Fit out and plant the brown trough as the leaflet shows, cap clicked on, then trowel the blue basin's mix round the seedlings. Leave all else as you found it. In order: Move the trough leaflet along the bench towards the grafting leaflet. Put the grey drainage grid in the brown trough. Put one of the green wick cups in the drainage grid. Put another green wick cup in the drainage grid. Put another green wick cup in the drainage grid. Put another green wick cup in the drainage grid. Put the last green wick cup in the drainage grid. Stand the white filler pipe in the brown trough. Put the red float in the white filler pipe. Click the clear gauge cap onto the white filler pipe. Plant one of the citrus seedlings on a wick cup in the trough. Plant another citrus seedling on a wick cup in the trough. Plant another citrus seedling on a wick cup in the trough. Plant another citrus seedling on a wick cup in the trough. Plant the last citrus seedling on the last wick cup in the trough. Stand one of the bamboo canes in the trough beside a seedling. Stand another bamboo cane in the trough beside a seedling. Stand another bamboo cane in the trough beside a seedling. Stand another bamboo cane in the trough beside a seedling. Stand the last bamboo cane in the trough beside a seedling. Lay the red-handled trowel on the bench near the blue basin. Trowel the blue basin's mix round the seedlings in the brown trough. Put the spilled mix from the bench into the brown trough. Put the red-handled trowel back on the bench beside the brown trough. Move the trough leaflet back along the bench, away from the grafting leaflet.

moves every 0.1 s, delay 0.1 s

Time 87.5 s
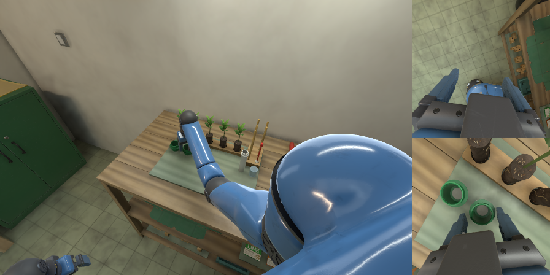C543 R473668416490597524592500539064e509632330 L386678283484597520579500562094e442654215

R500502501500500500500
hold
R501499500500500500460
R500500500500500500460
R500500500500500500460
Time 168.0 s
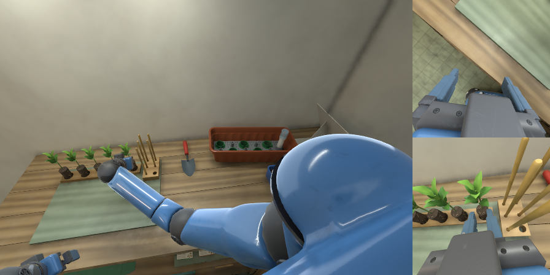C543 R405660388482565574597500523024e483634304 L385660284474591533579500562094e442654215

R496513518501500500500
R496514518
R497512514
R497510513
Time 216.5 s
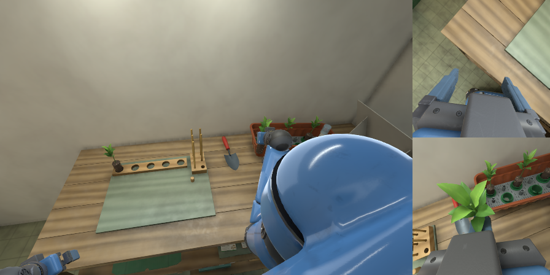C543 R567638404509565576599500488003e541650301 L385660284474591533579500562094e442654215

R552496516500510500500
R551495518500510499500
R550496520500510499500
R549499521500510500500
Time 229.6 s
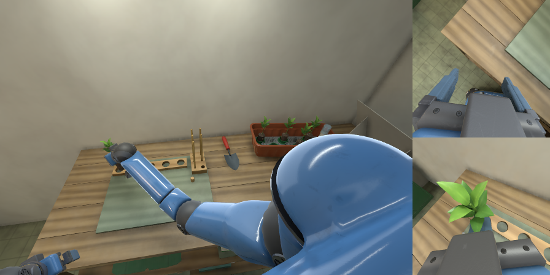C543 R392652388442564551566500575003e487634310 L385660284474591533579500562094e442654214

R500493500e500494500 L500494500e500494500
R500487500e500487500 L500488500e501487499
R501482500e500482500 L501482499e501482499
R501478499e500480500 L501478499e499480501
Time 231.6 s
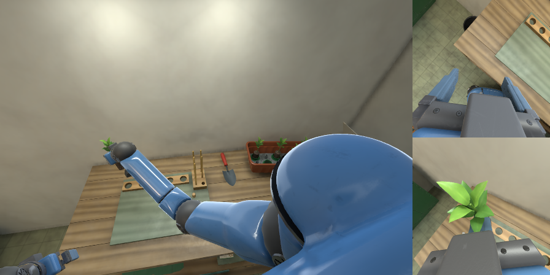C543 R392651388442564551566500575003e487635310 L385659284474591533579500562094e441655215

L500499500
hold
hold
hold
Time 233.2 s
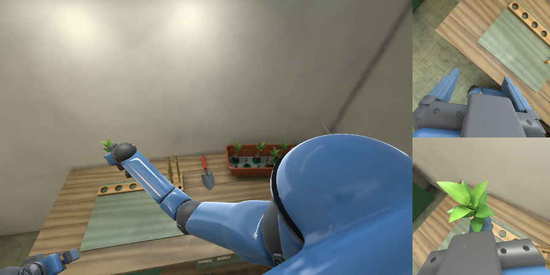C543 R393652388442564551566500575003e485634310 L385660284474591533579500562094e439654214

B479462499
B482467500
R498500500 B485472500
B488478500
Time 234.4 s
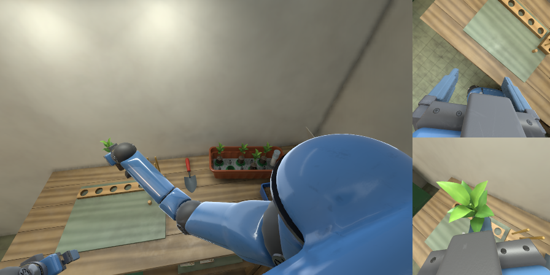C543 R393652388443564551566500575003e487634310 L385660284474591533579500562094e442654215

hold
hold
hold
R522501505500502500500
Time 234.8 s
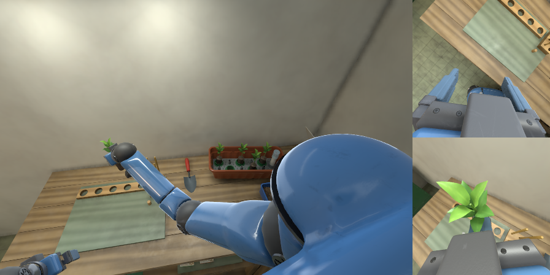C543 R392652388442564551566500575003e487634310 L385660284474591533579500562094e442654215

R546502512500504500500
R555500514500506500500
R554496514500508500500
R553497514500510500500
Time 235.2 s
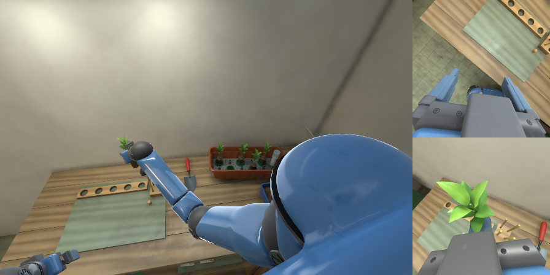C543 R411652393446564555571500570003e496640308 L385660284474591533579500562094e441654214

R553498514500510500500
R552501514501510500500
R552505515501510500500
R552510514500510500500
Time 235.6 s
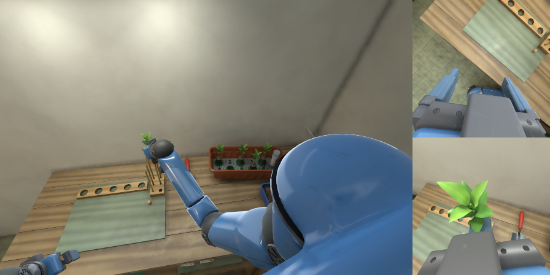C543 R435652399455564563581500559003e506645305 L385660284474591533579500562094e442654215

R553513514500511500500
R552515514500511500500
R550516513500510500500
R550517512500509499500
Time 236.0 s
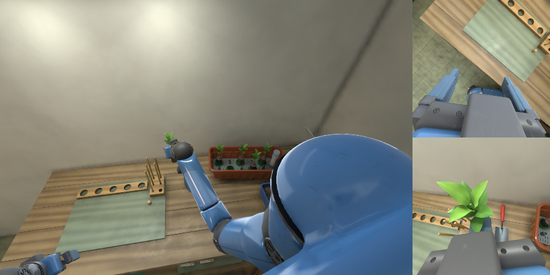C543 R458658405465564569589500545003e515649301 L385660284474591533579500562094e441654215

R550518512500509499500
R549519512500510500500
R549519513500510500500
R550519513500509500500
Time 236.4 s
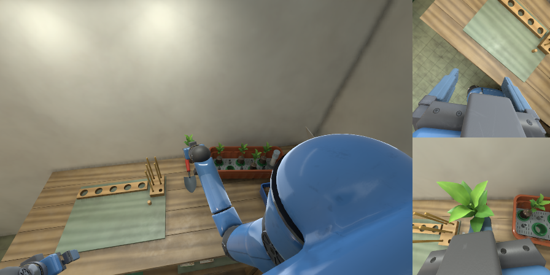C543 R480667411476564573595500532003e522651297 L385660284474591533579500562094e442654215

R550519512500509500500
R549520511500509499500
R548521512500509499500
R548522512500509500500
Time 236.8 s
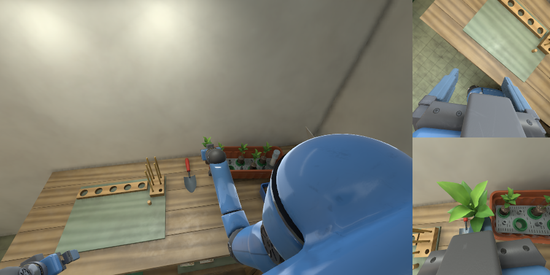C543 R502676417486564575598500519003e527652295 L385660284474591533579500562094e441654215

R548522511500509500500
R548522511500509500500
R546523511500509500500
R543528511500508499500
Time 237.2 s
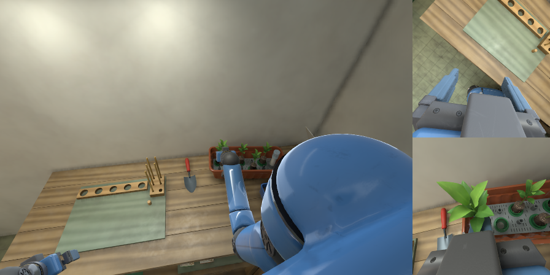C543 R524686422496564577600500505003e530652296 L385660284474591533579500562094e442654215

R536530509500506499500
R521519504500504500500
R506505501
hold
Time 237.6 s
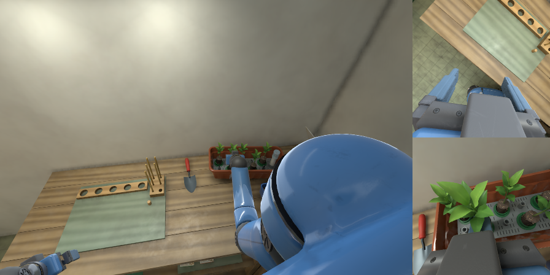C543 R537696425502564577600500497003e532651300 L385660284474591533579500562094e441654214

hold
hold
hold
hold
R499500500
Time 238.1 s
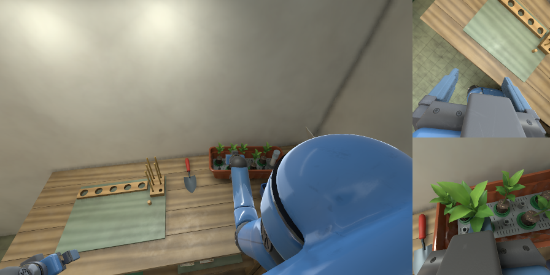C543 R536696425502564577600500497003e533651300 L385660284474591533579500562094e442654215

hold
hold
hold
R501505499500500501500
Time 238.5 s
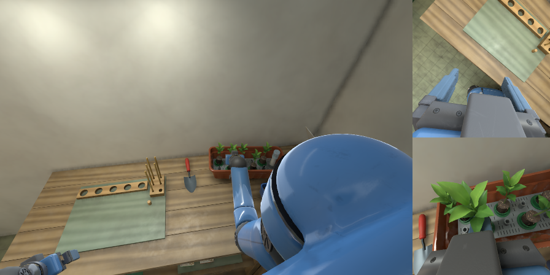C543 R536696425502564577600500497003e533651300 L385660284474591533579500562094e442654215

R502511499
R501514499499500501500
R500514500
R500515500
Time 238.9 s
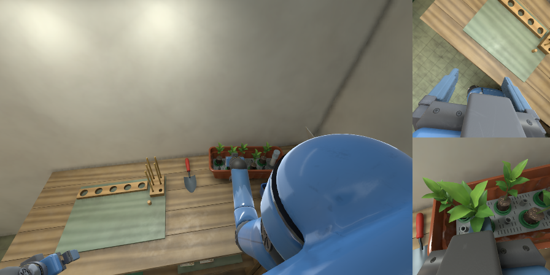C543 R536701425501565576600501497003e533650301 L385660284474591533579500562094e441654215

R500515500
R500515499
R500514499
R501508500
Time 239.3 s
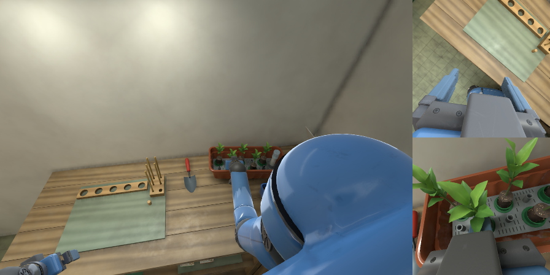C543 R536708424501565576600501497003e533650302 L385660284474591533579500562094e442654215

R501502500
hold
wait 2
R500500499500500500519
hold
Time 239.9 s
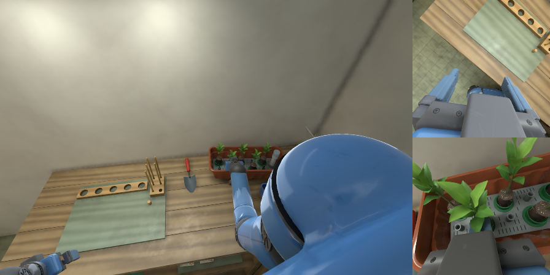C543 R537710425501565576600501497003e533650303 L385660284474591533579500562094e442654215

hold
hold
R500498498
R499489488
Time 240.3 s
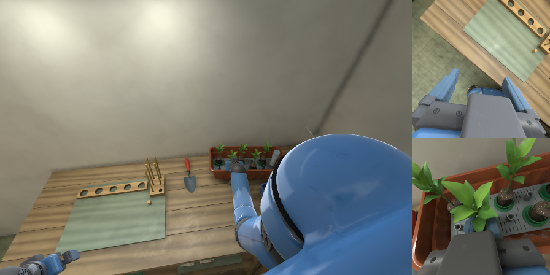C543 R537710424501565576600501497022e533650303 L385660284474591533579500562094e442654215

R499479476
R497473469500499500500
R491470467498497500500
R476472474495494500500
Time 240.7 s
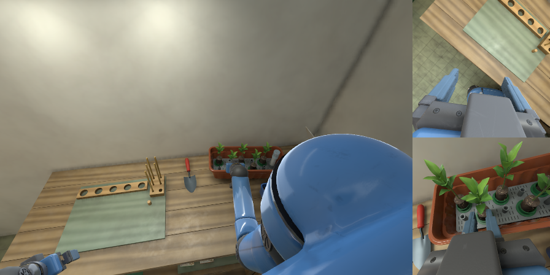C543 R535700413500566576600501498022e532653291 L385660284474591533579500562094e442654215

R461474484493491500506
R454475492493490499500
R452474496493490499500
R452474495493491499500
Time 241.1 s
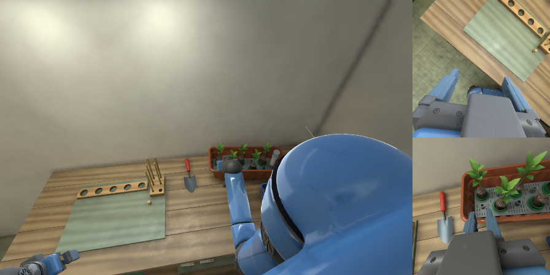C543 R518688407492572568599501511022e531654287 L385660284474591533579500562094e442654215

R452474494494491499500
R451476491493490499500
R449478489492490499500
R449481488492490498500
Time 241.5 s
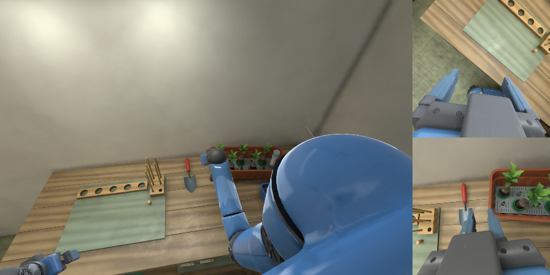C543 R497677403484579559597501525028e527652293 L385660284474591533579500562094e441654215

R449483487493489497500
R448485485493489497500
R449487484492489497500
R449489484492489497500
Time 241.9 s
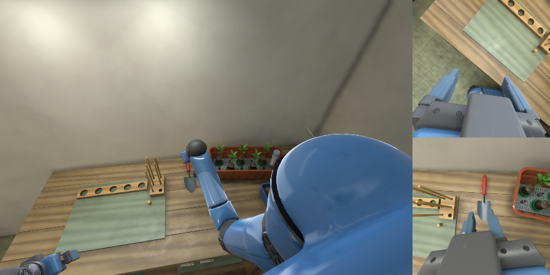C543 R474670397480586547592500540028e520649301 L385660284474591533579500562094e442654214

R448492484492489497500
R449494483493489496500
R449496483493489495500
R449499484493489495500
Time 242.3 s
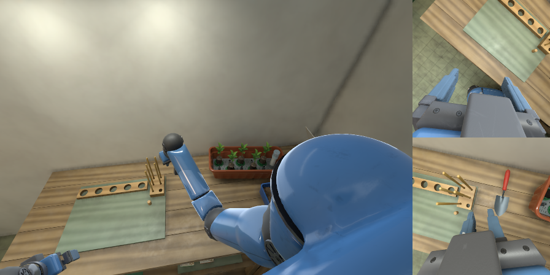C543 R451667390479592533584500555028e508644309 L385660284474591533579500562094e442654215

R450503484494490496500
R451509484494490496500
R456512486495491496500
R474508492497495498500
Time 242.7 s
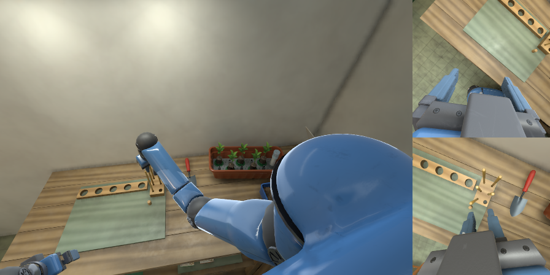C543 R429670383482596521574500567028e495636315 L385660284474591533579500562094e442654215

R492502497
hold
hold
hold
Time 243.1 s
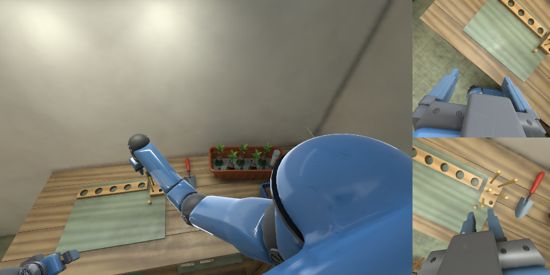C543 R425671381482597519572500569028e490633316 L385660284474591533579500562094e442654215

hold
R498511505
R495521509
R495522508
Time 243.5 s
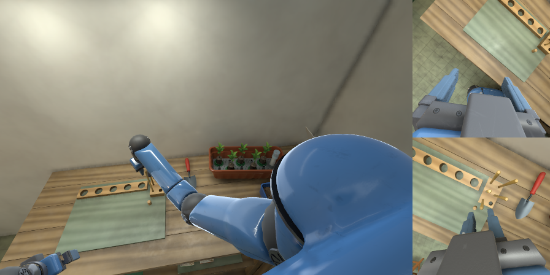C543 R424675383482597519572500569028e490633316 L385660284474591533579500562094e442654215

R496519506
R497518505
R498517503
R499510501
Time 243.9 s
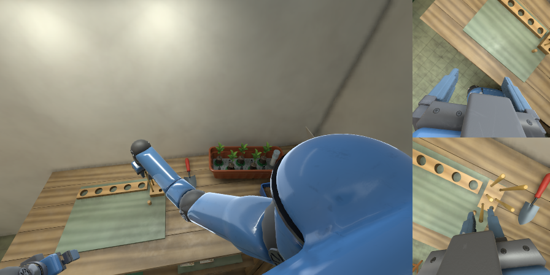C543 R422684385482597519572500569028e489631318 L385660284474591533579500562094e442654214

hold
hold
R500500500500500500472
hold
hold
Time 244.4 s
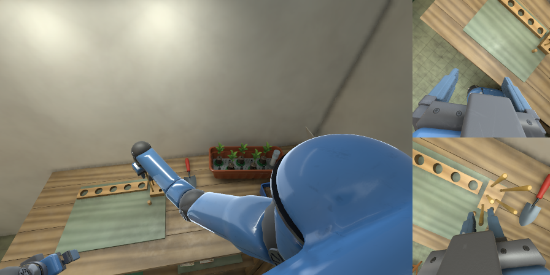C543 R422686386482597519572500569028e489631318 L385660284474591533579500562094e442654215

hold
hold
hold
hold
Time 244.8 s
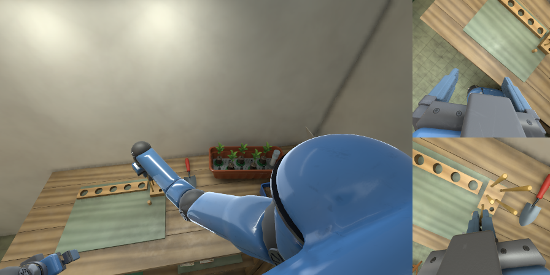C543 R422686386482597519572500569008e489631318 L385660284474591533579500562094e442654215

hold
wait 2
R500487500
R500474500
R500471499
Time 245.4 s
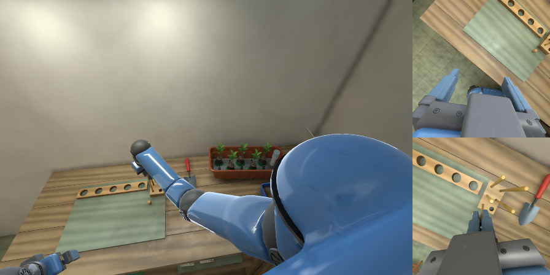C543 R422682386482597519572500569008e489631318 L385660284474591533579500562094e442654215

R501470500
R505463503500501500500
R511457506500503500500
R521458512500505500500
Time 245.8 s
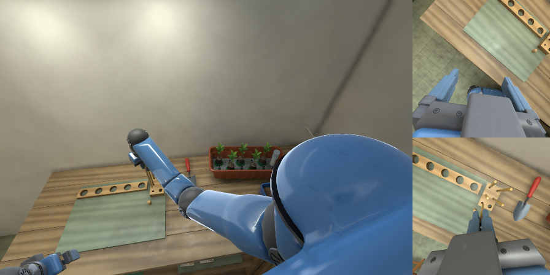C543 R424666387482596519573500568008e488630319 L385660284474591533579500562094e442654215

R531461517500506499500
R536465521500508500500
R539469524500510500500
R542475526500511500500
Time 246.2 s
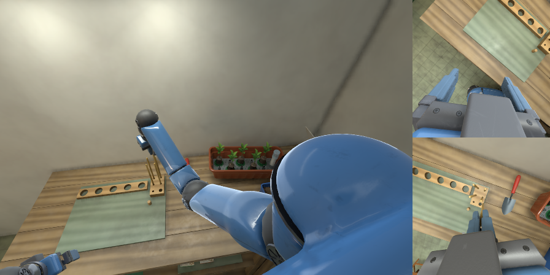C543 R437649395484596522580500560008e491628324 L385660284474591533579500562094e442654215

R543479527501512501500
R545484528502513501500
R547488527503513501500
R549491524503513501500
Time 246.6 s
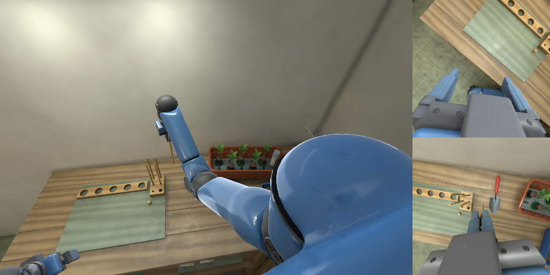C543 R457641407487596526590501544008e498626331 L385660284474591533579500562094e442654215

R551493521503513501500
R552493518504513501500
R552493515504513502500
R553493512504513502500
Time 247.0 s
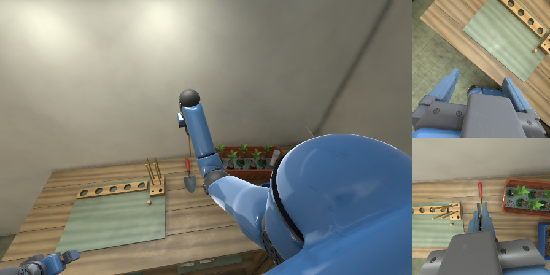C543 R480638415491594533597501525008e508628334 L385660284474591533579500562094e442654215

R553492510505513501500
R554492506505513501500
R555493501505513501500
R555494497505512501500
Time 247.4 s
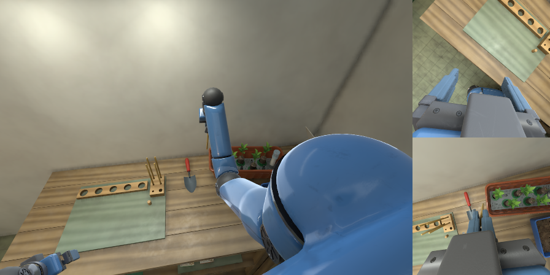C543 R504634419495591542600503505008e518631334 L385660284474591533579500562094e442654215

R555496495504512500500
R555498493503512500500
R555499493503512500500
R555499497501513500500
